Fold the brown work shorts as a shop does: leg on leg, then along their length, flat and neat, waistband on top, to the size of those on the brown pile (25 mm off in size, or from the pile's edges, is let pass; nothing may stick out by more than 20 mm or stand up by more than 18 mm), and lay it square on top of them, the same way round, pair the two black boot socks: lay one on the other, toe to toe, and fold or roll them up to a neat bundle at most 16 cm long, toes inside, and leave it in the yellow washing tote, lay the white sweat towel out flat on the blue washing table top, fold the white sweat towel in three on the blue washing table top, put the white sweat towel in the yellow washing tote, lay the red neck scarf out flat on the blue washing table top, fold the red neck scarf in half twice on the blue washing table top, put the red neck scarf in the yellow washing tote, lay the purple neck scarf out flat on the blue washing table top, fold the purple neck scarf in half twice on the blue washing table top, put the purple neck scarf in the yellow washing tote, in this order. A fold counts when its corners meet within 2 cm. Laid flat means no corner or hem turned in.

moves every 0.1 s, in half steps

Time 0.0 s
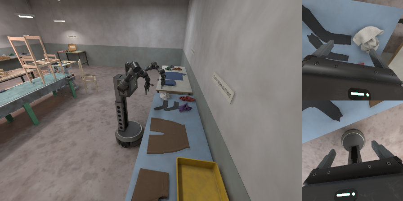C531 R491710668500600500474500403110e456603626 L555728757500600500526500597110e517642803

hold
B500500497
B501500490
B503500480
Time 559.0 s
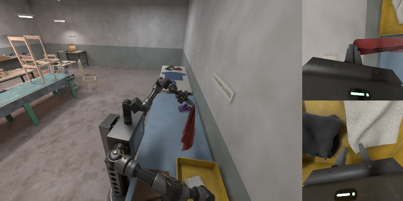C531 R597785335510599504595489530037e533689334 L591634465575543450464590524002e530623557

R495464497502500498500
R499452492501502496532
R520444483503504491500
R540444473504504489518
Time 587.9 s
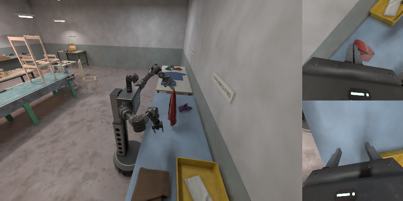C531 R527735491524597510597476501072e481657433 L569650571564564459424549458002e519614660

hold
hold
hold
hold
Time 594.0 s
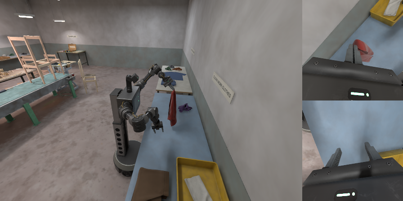C531 R527735491524597510597476501072e481657433 L569650571564564459424549458002e519614660

R500502502504502497497
R500502502508502497500 L500506500
R501504504511504494500 L500510500500500502500
R501504506515506492500 L500516500
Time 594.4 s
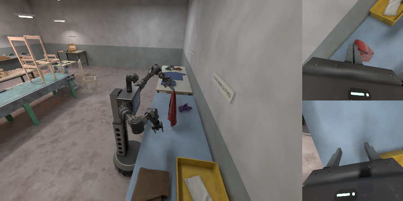C531 R527736492527595515596473497069e478660431 L569652571564565459423549459002e519615660

R501508508519506491500 L500518498500500502500
R502510512522508488500 L498522500500500502500
R503510516524508488500 L498522500503500504500
R503510518528508485497 L500524500
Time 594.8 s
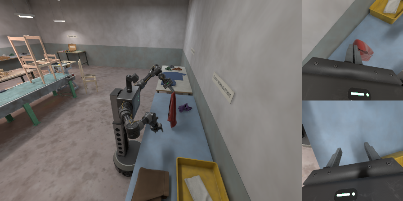C531 R528738494536589528593466487069e470667425 L569657571563567459422548459002e521616660

R503510520530510485500 L500524500503500504500
R501512522530510485500 L500522500
R502510524530510485500 L498518500e500502500
R500510528531508489500 L498516502500500502500
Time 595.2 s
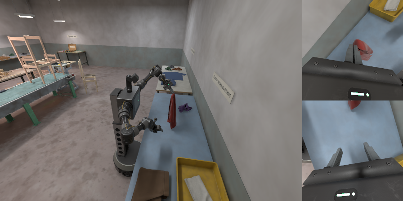C531 R528740499547577543588461473066e460676421 L569661571562568460422547460002e522617659

R499512535532506495497 L499514504
R501514542534504497500 L499512504500500502500
R502514550534504499500 L499512504502500502500
R501514557534504499500 L497510505
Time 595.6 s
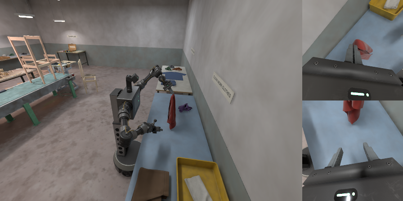C531 R529743508550564558586467461063e456683420 L569664572561569461421547460002e522618660

R501514559534504499496 L495510507500500502500
R501514559534504497500e519532507 L493508509500500502500
R502514561534504497500 L493508509
R504514560534504499500 L495508509500500502500
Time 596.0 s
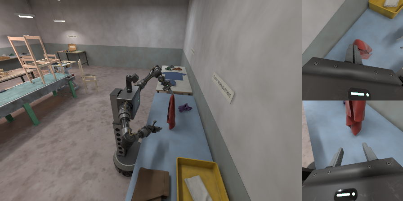C531 R529746520553548569584476452059e460690421 L568666574560570461421546460002e523618661

R503514558534504499497 L495510509
R506512550534504497500 L495508509500500502500
R507514541534504497497 L494508511502500502500
R507512533534504497500 L494508511
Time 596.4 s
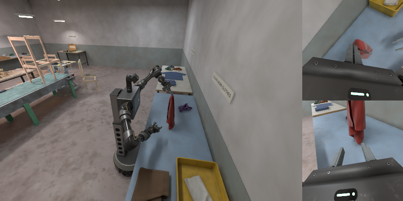C531 R531748530556530577582487445053e465701424 L567667576559571462420546461002e523619663

R510510527532504497500 L494508511
R511508520528504498500 L494506511
R511508517524502496500 L496504511
R510506511520502497500 L496502511
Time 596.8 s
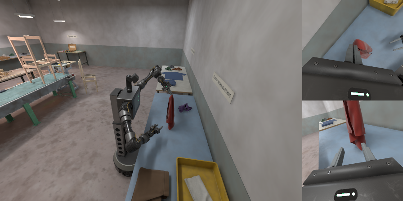C531 R533750534558513580581496442053e468711428 L566669578559571462420546461002e523620665

R507504507516502497497 L497502509
R505502505512502498500 L497502505
hold
R500500500502500500500
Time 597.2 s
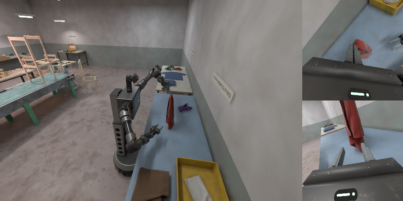C531 R534751535559507580581500441050e468715429 L565669579559571462420546461002e523620666

R500500500
hold
hold
hold
hold
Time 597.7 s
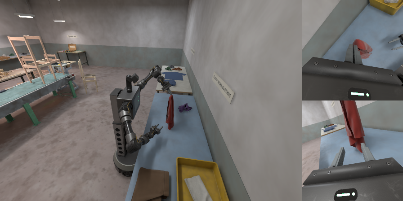C531 R534751535559507580581500441050e468716429 L565669579559571462420546461002e523620666

hold
hold
hold
hold
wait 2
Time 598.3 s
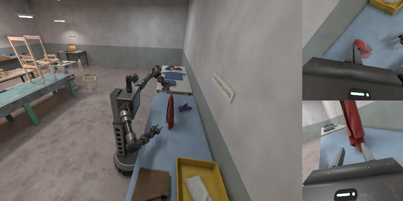C531 R534751535559507580581500441050e468716429 L565669579559571462420546461002e523620666

hold
hold
hold
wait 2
R501500504
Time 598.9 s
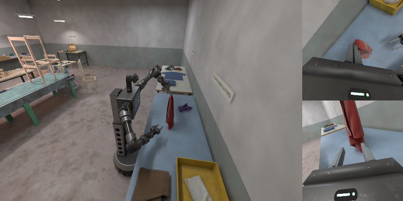C531 R534751535559507580581500441050e468716429 L565669579559571462420546461002e523620666

R503500506
R506500509502498500500
R508500515502498500497
R509502521502498500500e524506512
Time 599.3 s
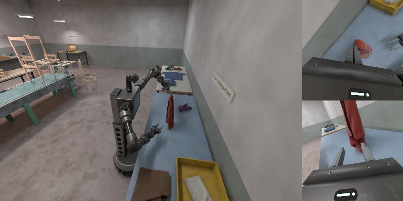C531 R535751537558506581581500442050e470717431 L565669579559571462420546461002e523620666

R512502526500498500500
R515502532500496500500
R518502536502496498496
R518502536502496498500
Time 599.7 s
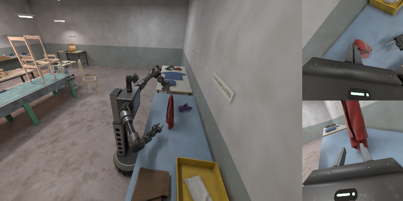C531 R538751543556505582582500443043e476719434 L565669579559571462420546461002e523620666

R518500538502496500500
R520500537502496500500
R520500539502496498496
R520500537500494498500
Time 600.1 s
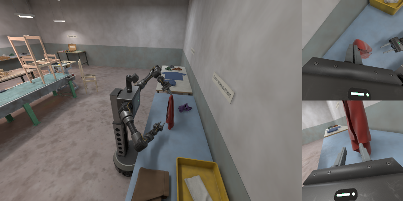C531 R543751551554503584584500446039e483722440 L565669579559571462420546461002e523620666

R518500538500494500500
R520500537500496500500e537502529
R518500540500496500497
R520500539500494500500
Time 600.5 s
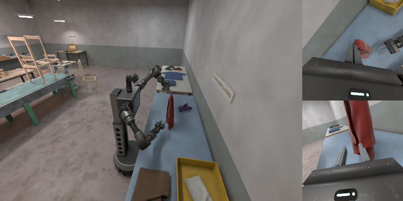C531 R547752559551503586586500449036e490723446 L565669579559571462420546461002e523620666

R520498539
R522500535500496500500
R521500531
R519498529
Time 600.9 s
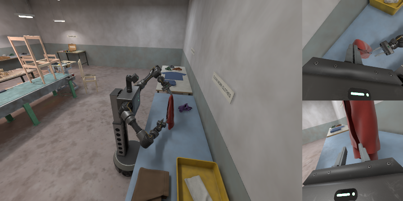C531 R551752566548503588588500452036e496725452 L565669579559571462420546461002e523620666

R517500528
R512500522
R507500517
R504500512
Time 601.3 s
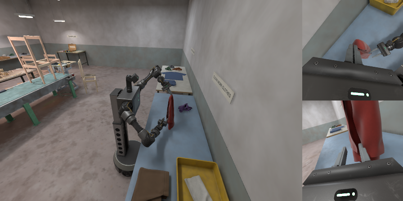C531 R554751571548503588588500452036e499726456 L565669579559571462420546461002e523620666

R501500508 L498500500
R501500504
hold
hold
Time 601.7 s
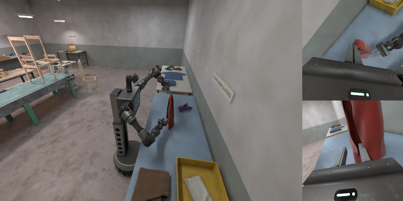C531 R554752572548503588588500452036e500726457 L565669579559571462420546461002e523620666

hold
hold
hold
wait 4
R502500500500500500491
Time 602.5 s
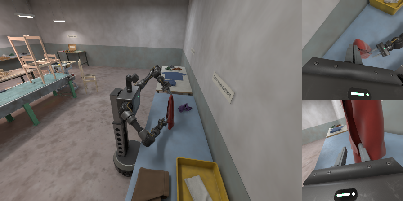C531 R554752572548503588588500452036e500726456 L565669579559571462420546461002e523620666

R504500499500500500482
R506500499
R506500499500500500483
R506498497
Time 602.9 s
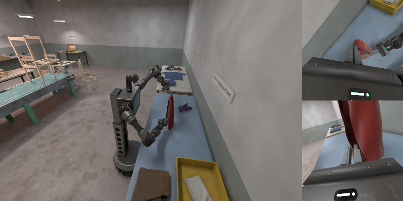C531 R556752572548503588588500452009e500726457 L565669579559571462420546461002e523620666

R506498497500500500495
R506500497500500500495
R504500499
hold
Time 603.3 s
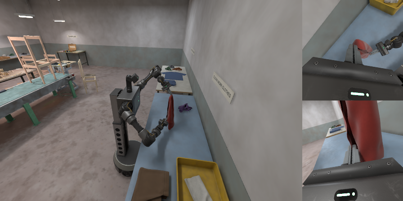C531 R557751571548503588588500452002e500726457 L565669579559571462420546461002e523620666

hold
R500500500
hold
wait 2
R498498498 L500500500498500502500
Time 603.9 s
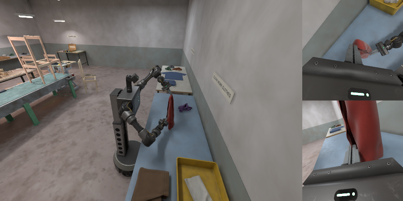C531 R557752571548503588588500452002e500726457 L565669579559571462420546461002e523620666

R495498497498502500500 L500500502496498503500
R493496493496502501500e502484489 L503500504493494505500
R490492489494500499500e500480486 L503500506491490507500
R487488484494500499500e495480481 L503500508487488510500
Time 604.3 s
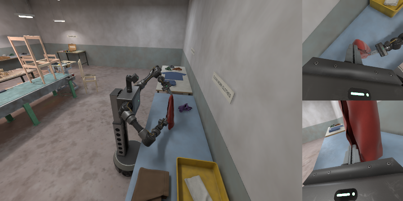C531 R555750570549505587587499451002e500723455 L566669579558571461420541456002e523621667

R484488478492502499500 L506500509486484512500
R484484474489502498500 L508502511482482515500
R485478472488502498500 L510502513479478518500
R485476472488502498500 L512504514479476520500
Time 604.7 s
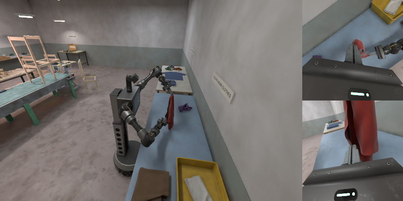C531 R552747565550511586587494450002e498718449 L567670581556572459423526441002e524623670

R487474470488502498500 L512504514479476520500
R489472469488502498500 L514504512477476520500
R491470469486502498500 L514504512477476520500
R495470468484502499500 L516506512477476520500
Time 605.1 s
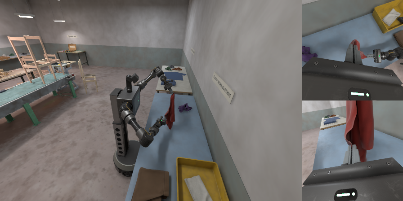C531 R550742558552518584586488450002e495710443 L570671584552574457433505426002e526627673

R499470468481502497500 L516506514477476520500
R503466467477504498500e499432480 L518508513477476520500
R508462464475504496500e499422480 L520508513477476520500
R518458463473504496500 L522508513477476520500
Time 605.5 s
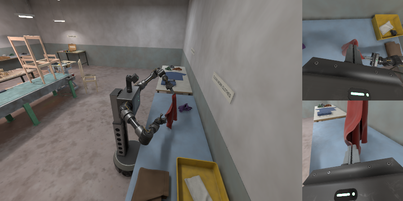C531 R550735551554529579584479450002e494697438 L574672587549574454447483417002e527632677

R524458460473504496500 L524508512477476520500
R530454459473504496500 L526510512477478520500
R534452456473504496500 L526512512477476520500e504522515
R538452458473506498500 L528510512479476520500
